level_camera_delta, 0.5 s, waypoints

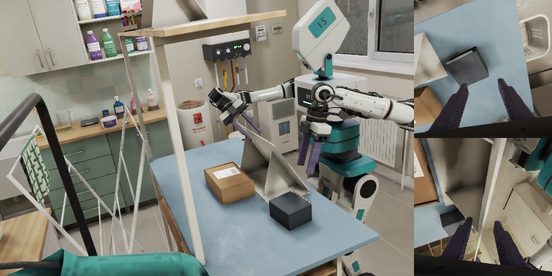R 137 525 1344, 57 67 -48, 82 -49 29, 43. L 266 531 988, -26 97 -4, 15 0 -99, 60. Base. Camera 773, -5 36 93, 99 15 0

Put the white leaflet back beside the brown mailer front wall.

R477473522500500500501 L500500500 B500500500
